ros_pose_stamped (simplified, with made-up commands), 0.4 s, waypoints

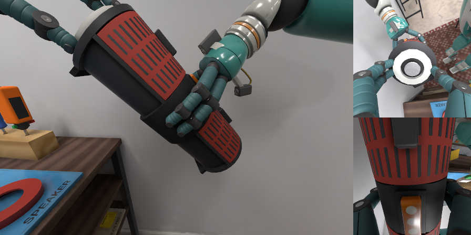R 411 -46 1005, -1 71 -70, -100 0 1, 104, tips 0 -61 146, 12 60 147, -12 60 147. L 413 62 1125, 0 -68 -74, -82 42 -39, 74, tips 0 47 145, 12 -44 146, -12 -45 147. Base. Head -9 23. Camera 200 -15 1078, 91 -15 -39, -16 -99 0
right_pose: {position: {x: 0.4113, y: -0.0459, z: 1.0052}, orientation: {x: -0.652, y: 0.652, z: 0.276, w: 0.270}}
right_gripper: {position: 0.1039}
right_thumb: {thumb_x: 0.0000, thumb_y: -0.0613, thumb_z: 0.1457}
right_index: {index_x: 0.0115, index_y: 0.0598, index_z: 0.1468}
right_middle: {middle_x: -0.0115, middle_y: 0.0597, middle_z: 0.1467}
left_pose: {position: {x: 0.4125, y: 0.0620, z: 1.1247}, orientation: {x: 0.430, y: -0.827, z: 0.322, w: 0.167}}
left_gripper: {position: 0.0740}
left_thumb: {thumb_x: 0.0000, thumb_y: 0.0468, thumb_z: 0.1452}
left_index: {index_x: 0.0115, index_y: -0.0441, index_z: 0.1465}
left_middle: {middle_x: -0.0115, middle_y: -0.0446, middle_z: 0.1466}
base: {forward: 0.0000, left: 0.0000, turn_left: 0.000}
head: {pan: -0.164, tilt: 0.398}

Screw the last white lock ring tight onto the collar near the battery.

right_pose: {position: {x: 0.4107, y: -0.0456, z: 1.0091}, orientation: {x: -0.654, y: 0.650, z: 0.276, w: 0.271}}
right_gripper: {position: 0.0891}
right_thumb: {thumb_x: 0.0000, thumb_y: -0.0247, thumb_z: 0.1447}
right_index: {index_x: 0.0115, index_y: 0.0288, index_z: 0.1469}
right_middle: {middle_x: -0.0115, middle_y: 0.0284, middle_z: 0.1467}
left_pose: {position: {x: 0.4118, y: 0.0601, z: 1.1227}, orientation: {x: 0.110, y: -0.926, z: 0.359, w: 0.046}}
left_gripper: {position: 0.0595}
left_thumb: {thumb_x: 0.0000, thumb_y: 0.0300, thumb_z: 0.1436}
left_index: {index_x: 0.0115, index_y: -0.0302, index_z: 0.1456}
left_middle: {middle_x: -0.0115, middle_y: -0.0317, middle_z: 0.1457}
base: {forward: -0.0001, left: -0.0001, turn_left: 0.000}
